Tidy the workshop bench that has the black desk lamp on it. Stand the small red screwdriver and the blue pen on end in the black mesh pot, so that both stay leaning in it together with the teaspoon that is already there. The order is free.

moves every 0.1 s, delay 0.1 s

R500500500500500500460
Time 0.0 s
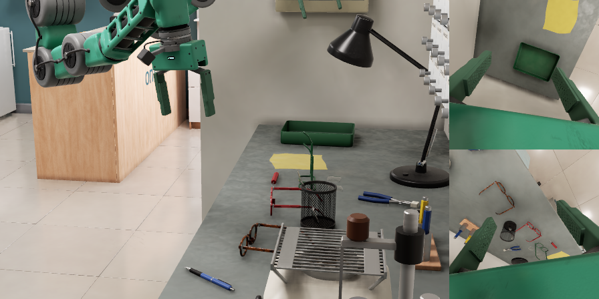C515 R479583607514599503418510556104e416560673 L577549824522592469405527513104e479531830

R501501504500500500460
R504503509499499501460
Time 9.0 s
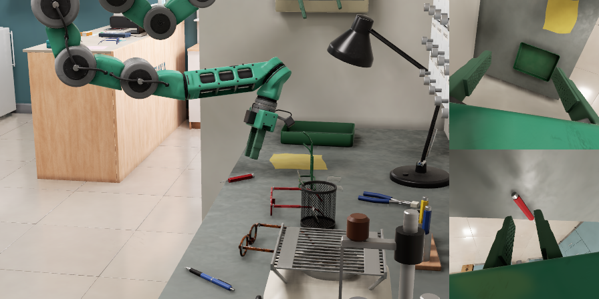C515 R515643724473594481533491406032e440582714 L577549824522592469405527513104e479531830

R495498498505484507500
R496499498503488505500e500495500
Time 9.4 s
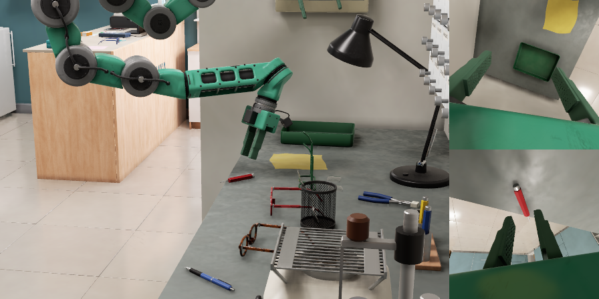C515 R513643724468593480551499414032e441580714 L577548824522592469405527513104e479531830

R499500500
hold
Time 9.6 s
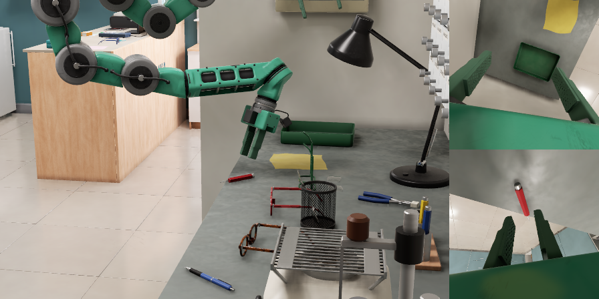C515 R513643724468593481552500415032e441580714 L577548824522592469405527513104e479531830

hold
hold
R501505501
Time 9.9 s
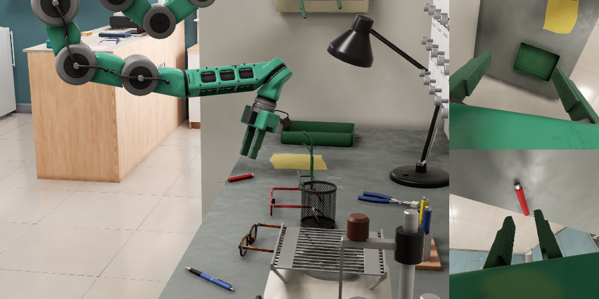C515 R513643724468593481552500415032e441580714 L577548824522592469405527513104e479531830

R502512501
R502523502
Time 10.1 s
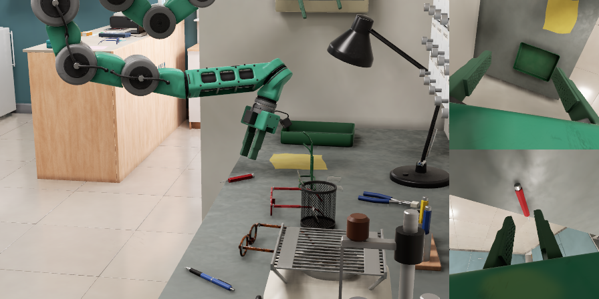C515 R513644724468593481552500415032e441580714 L577548824522592469405527513104e479531830

R502530502
R501529501
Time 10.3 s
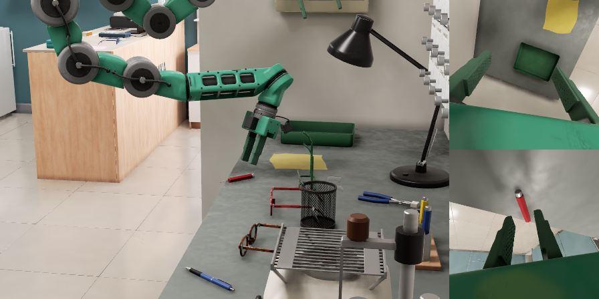C515 R513649724468593481552500415032e442581715 L577548824522592469405527513104e479531830

R502522501
R502515501
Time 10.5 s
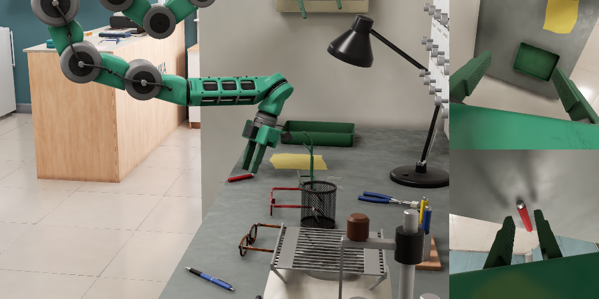C515 R514654724468593481552500415032e443583715 L577549824522592469405527513104e479531830

R500512500500500500486
R500508500
